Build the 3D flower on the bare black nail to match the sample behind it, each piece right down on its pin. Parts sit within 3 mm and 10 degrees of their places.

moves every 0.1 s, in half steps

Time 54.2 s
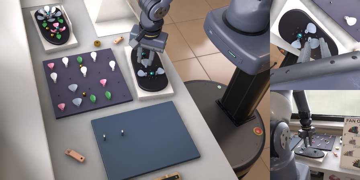C551 R518693433498600503405497530026e552560447

R532500504
R513502502
hold
hold
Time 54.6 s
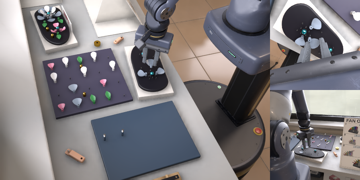C551 R521693433499600503405498531026e554559446

hold
R501502502500502500500
R501506502498504501500
R501510502498504501500
R501512502498506501500
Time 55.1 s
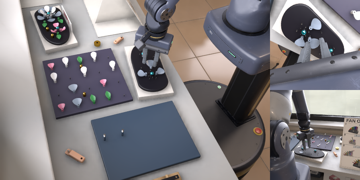C551 R521695433498600503406497533026e553559446

R501514502
R501512502
R500510500
R500506500
